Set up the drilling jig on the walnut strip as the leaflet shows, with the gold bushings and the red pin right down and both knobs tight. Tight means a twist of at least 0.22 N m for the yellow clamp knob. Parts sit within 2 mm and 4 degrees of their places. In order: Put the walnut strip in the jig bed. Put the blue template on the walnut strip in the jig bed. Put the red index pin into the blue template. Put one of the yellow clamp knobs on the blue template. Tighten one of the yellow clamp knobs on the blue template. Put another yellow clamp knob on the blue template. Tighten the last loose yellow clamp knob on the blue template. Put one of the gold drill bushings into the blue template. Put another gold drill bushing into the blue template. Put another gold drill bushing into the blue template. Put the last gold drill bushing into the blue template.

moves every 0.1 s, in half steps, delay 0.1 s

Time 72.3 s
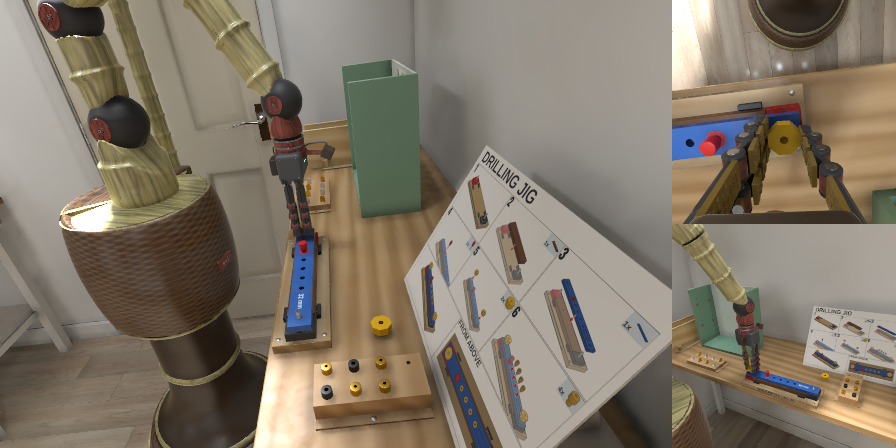C528 R470604447500600500507500600033e408451464

hold
R499498498500500500500
hold
R497496499
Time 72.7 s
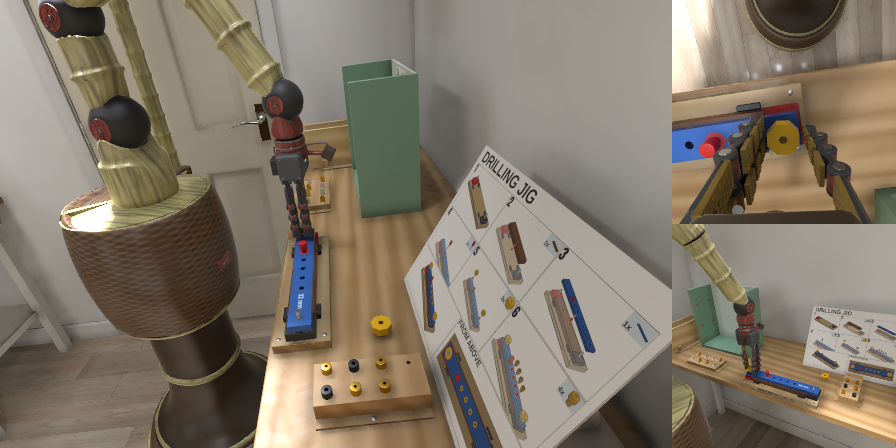C528 R470604447500600500508500600043e409451464

hold
hold
hold
R497498499500470500500
R497498499502438499500
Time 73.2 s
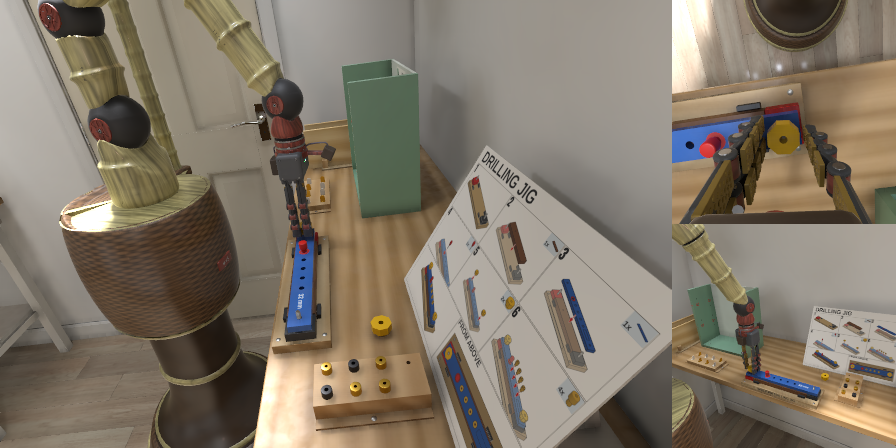C528 R470604447500600500508500600043e409451464

R497498499502412499500
R496496497502396499500
R497496499502388499500
R497496499502386499500
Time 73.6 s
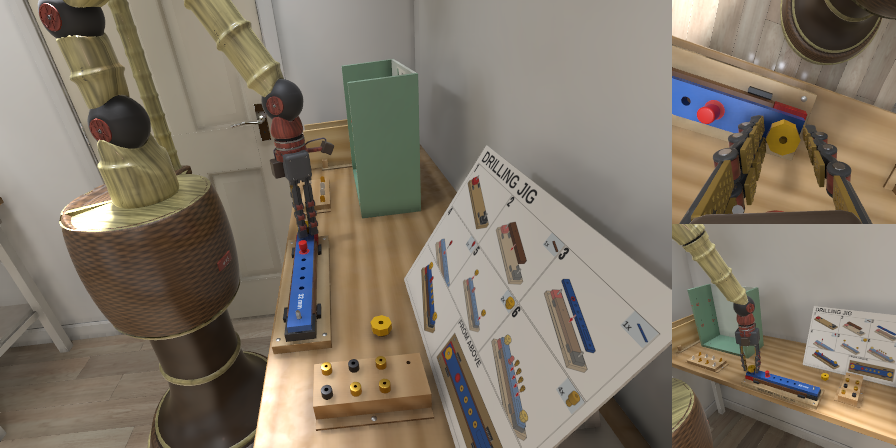C528 R470604447500600500451500587043e409451464

R497498499502386499500
R499498498502386499500
R499498498502386499500
R497496499500386500500
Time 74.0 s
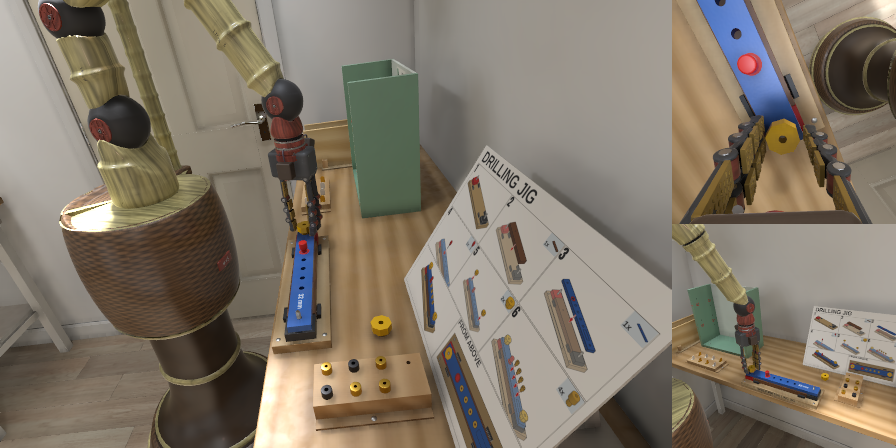C528 R470604447500600500403500523043e409451463

R497496499500386500500
R497496499502386499500
R496498497502386499500
R496498497502388499500
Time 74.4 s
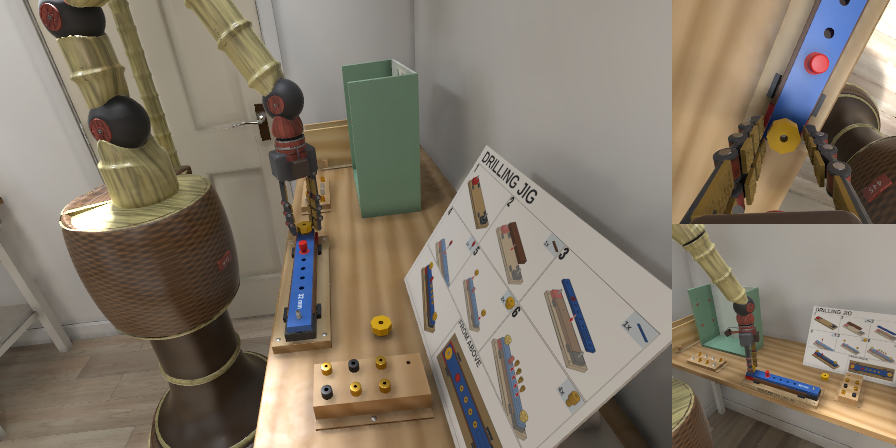C528 R470604447500600500417500444043e409451464

R497496499502388499500
R499496498502386499500
R499498498502386499500
R497498499500386500500
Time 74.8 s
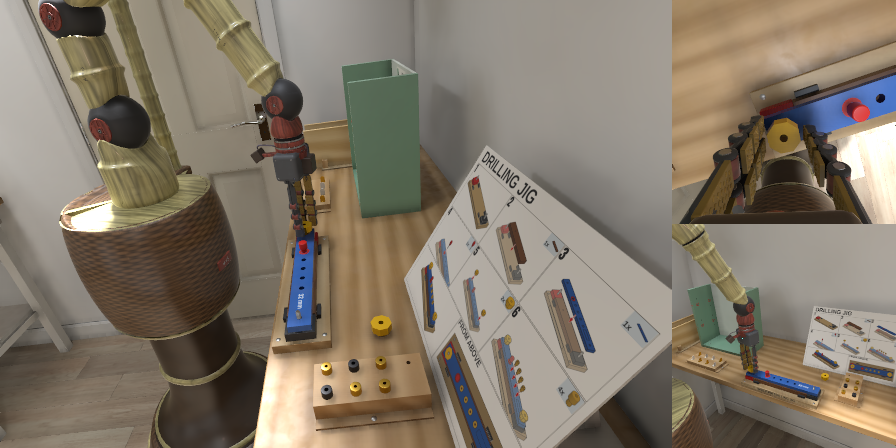C528 R470604447500600500485500401043e409451463

R497498499500386500500
R497496499502386499500
R497496499502386499500
R497496499502386499500
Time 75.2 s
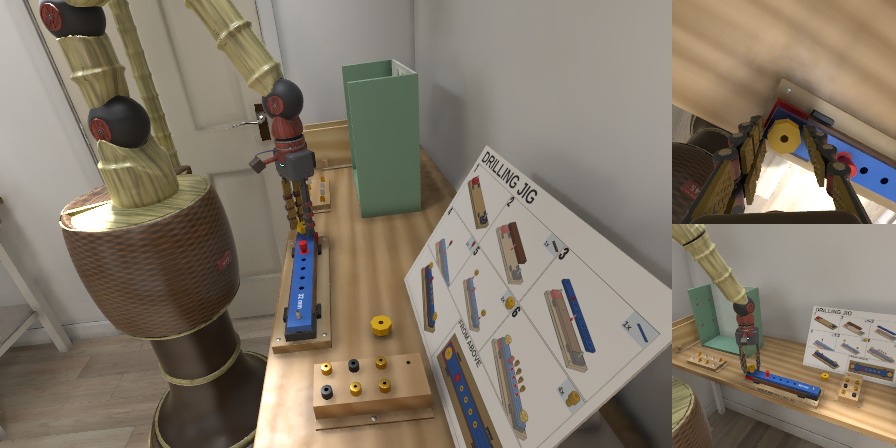C528 R470604447500600500563500422043e409451463

R497498499502386499500
R497498499502386499500
R497498499500386500500
R497498499500390500500
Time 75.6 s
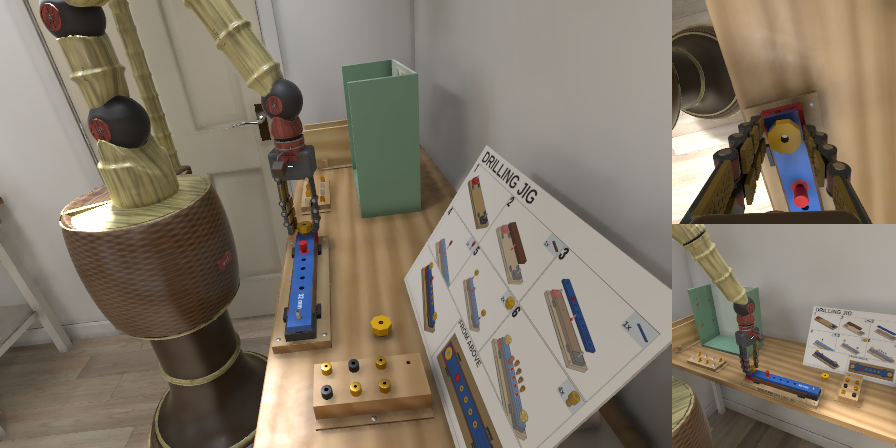C528 R470604447500600500600500494043e409451463

R498498501502404499500
R497496499502422499500
R497496499500454500500
hold
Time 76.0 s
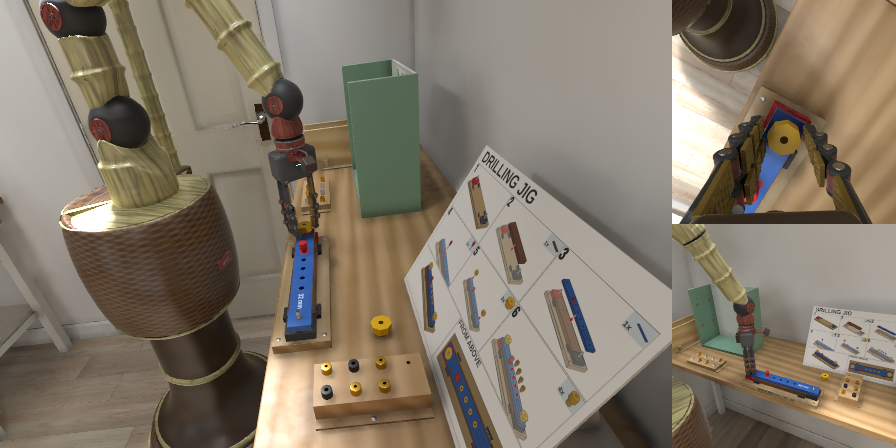C528 R470604447500600500580500560043e409451463

hold
R497498499502502499480
hold
R496498497500500500500
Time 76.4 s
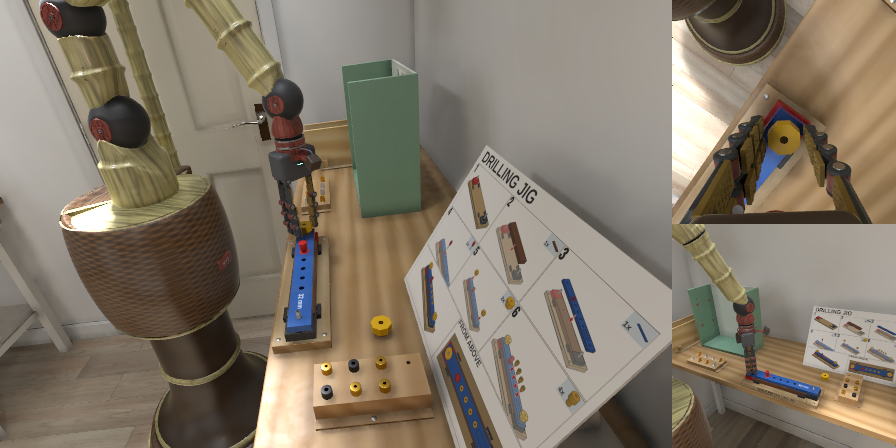C528 R470604447500600500576500565043e409451463

hold
hold
hold
R497496499
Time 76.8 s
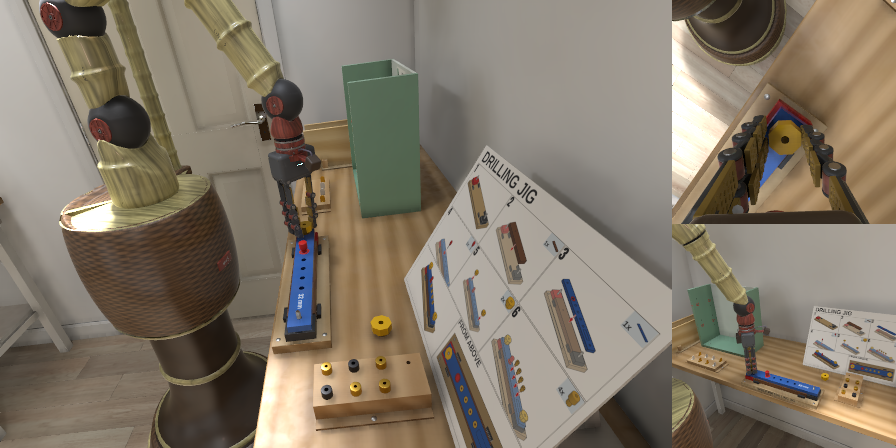C528 R470604447500600500576500565033e409451463

hold
hold
hold
R497496499500506500500
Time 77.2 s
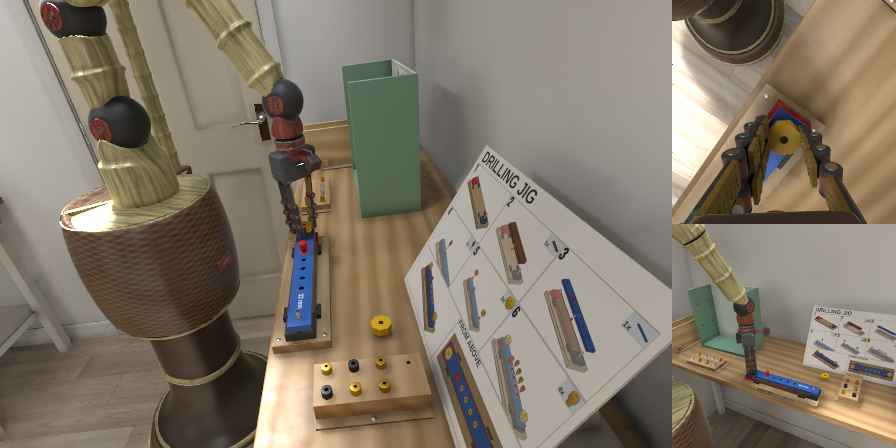C528 R470604447500600500576500565032e409451463

R497496499500530500500
R497496499500558500500
R497496499500586500500
R496496497498604501500
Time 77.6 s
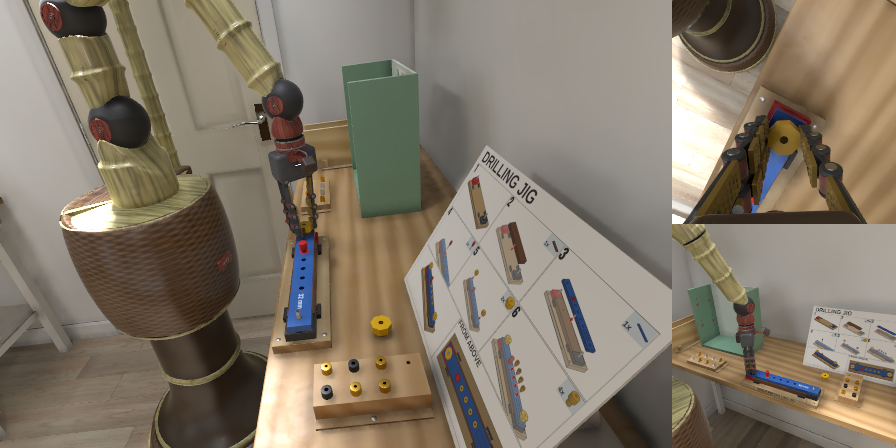C528 R470604447500600500588500548032e409451463

R496496497498612501500
R496496497498614501500
R496496497496614502500
R496496497496614502500
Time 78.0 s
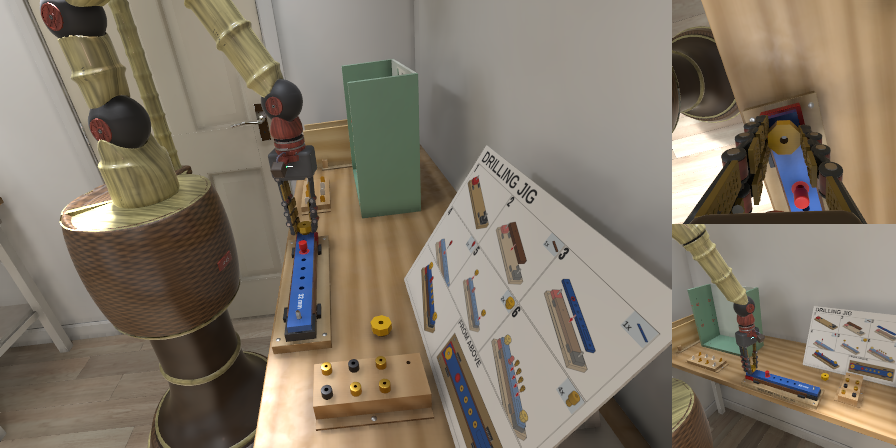C528 R470604447501600501596500472032e409451463

R495496498498614501500
R495496498498614501500
R495496498499614503500
R495496498499614503500
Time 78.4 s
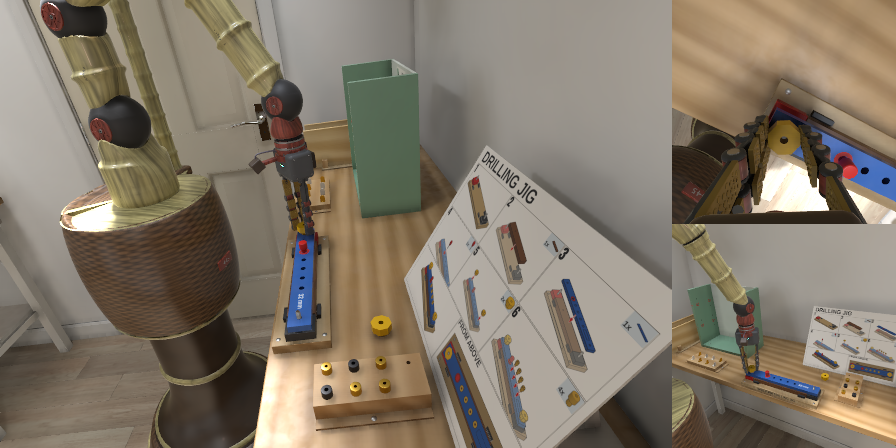C528 R470604447501600500544500410032e409450463

R495496498499614503500
R495496498499612503500
R496496500499612503500
R496496500499614503500
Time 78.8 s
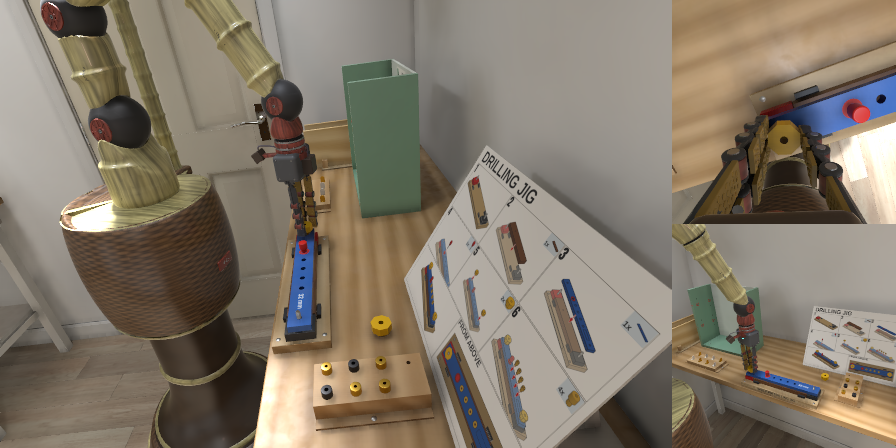C528 R470604447501600500464500407032e409450463

R496496500499614503500
R496496500499614503500
R496496500499614503500
R496496500499614503500
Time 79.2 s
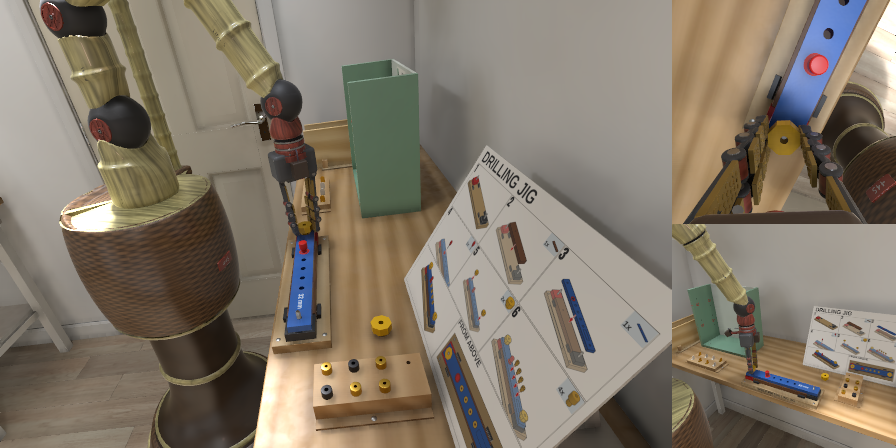C528 R470604447501600500407501464032e409450463

R496496500499614503500
R496496500499614503500
R496496502500614504500
R496496502500614504500
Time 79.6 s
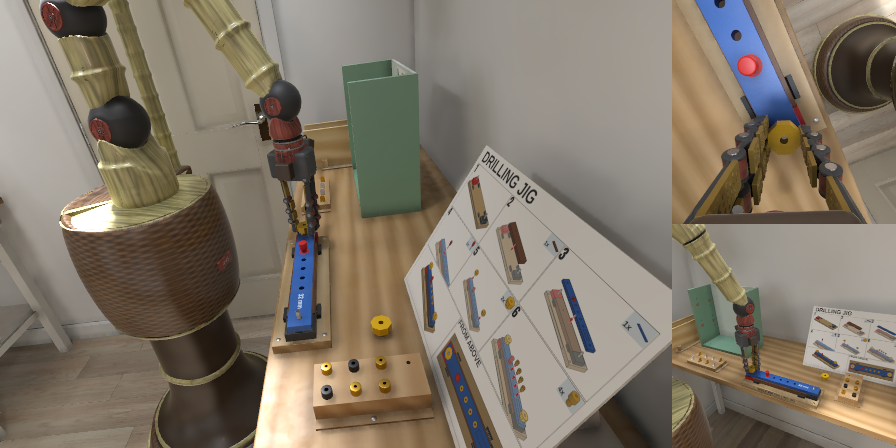C528 R470604447501600500410501544032e409450463

R498496501499614503500
R497496499501610502500
R497496499501596502500
R497496499501578502510
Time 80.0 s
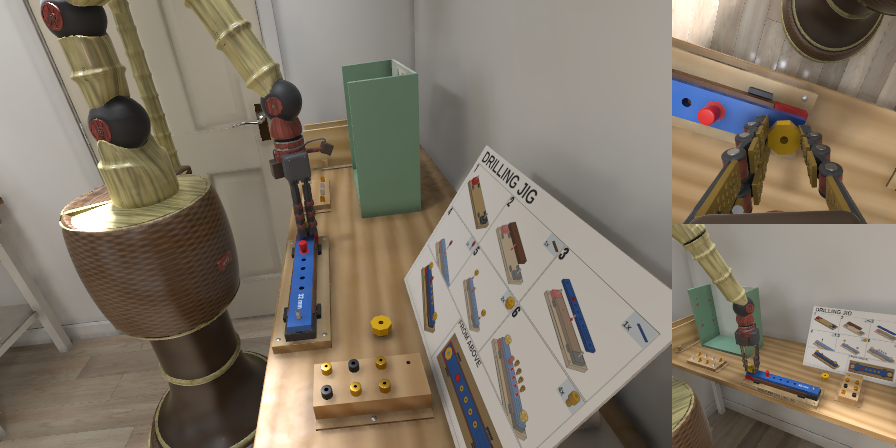C528 R470604447501600500471501596032e409450463

R497496499501546502500
hold
hold
hold
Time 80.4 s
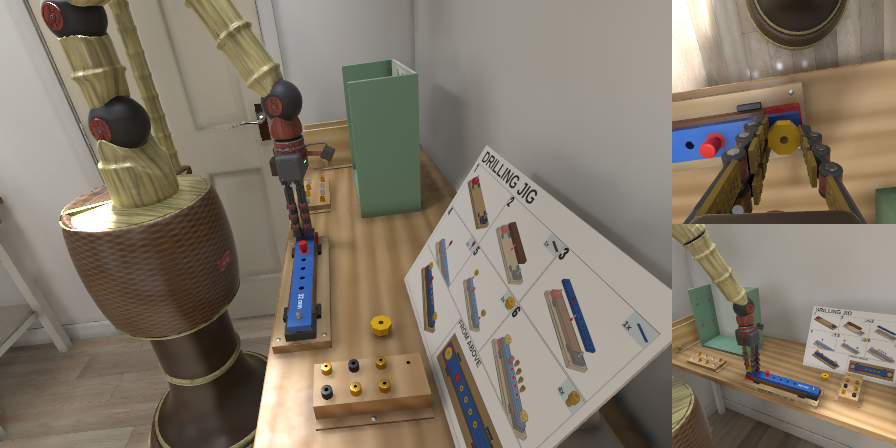C528 R470604447500600500508500600034e410450463

hold
hold
hold
R497498499500472500500
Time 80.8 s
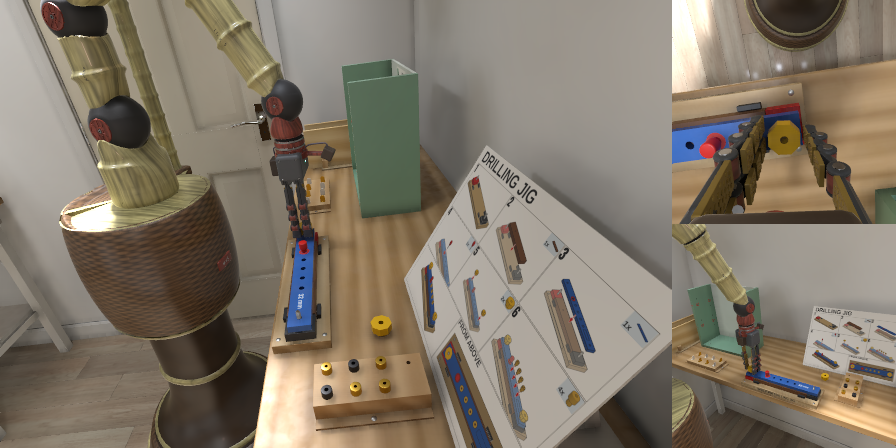C528 R470604447500600500507500600042e410450463

R497498499500440500500
R497498499502412499500
R497496499502396499500
R497496499502388499500
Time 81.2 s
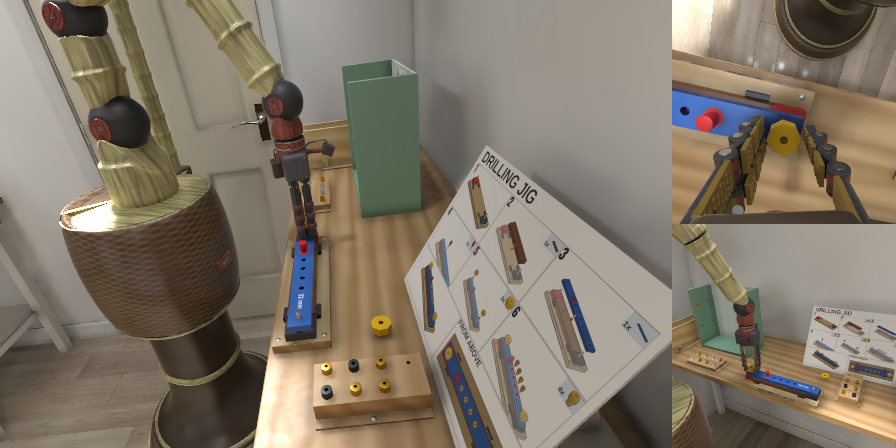C528 R470604447500600500452500588042e410450463

R497496499502386499500
R497498499502386499500
R497498499502386499500
R497498499500386500500
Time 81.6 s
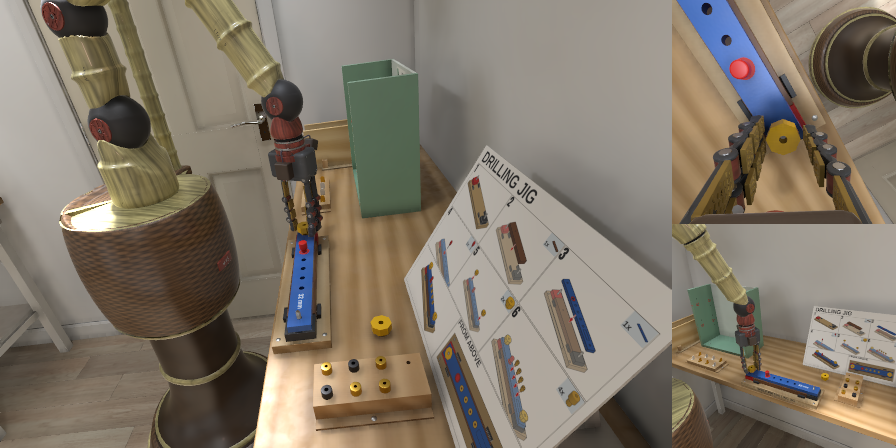C528 R470604447500600500403500524042e410450463

R497496499500386500500
R497496499502386499500
R497498499502386499500
R499498498502386499500
